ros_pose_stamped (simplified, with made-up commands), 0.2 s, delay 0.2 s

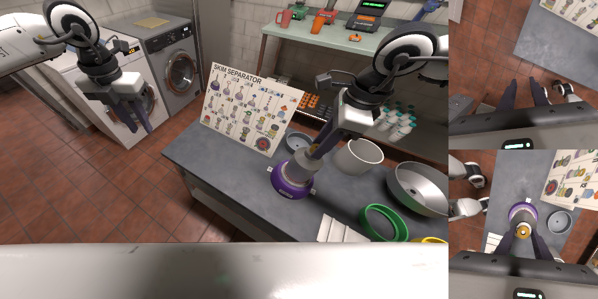R 403 -278 231, 0 0 -100, 91 -42 0, 44. L 468 257 249, 1 0 -100, -3 -100 0, 35. Base. Camera 143 0 589, 58 0 -81, 0 -100 0
right_pose: {position: {x: 0.4028, y: -0.2781, z: 0.2308}, orientation: {x: 0.843, y: 0.539, z: 0.001, w: 0.000}}
right_gripper: {position: 0.0441}
left_pose: {position: {x: 0.4676, y: 0.2566, z: 0.2490}, orientation: {x: -1.000, y: 0.015, z: -0.005, w: 0.002}}
left_gripper: {position: 0.0355}
base: {forward: 0.0000, left: 0.0000, turn_left: 0.000}

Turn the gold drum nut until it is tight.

right_pose: {position: {x: 0.4027, y: -0.2781, z: 0.2309}, orientation: {x: 0.706, y: 0.708, z: 0.002, w: 0.000}}
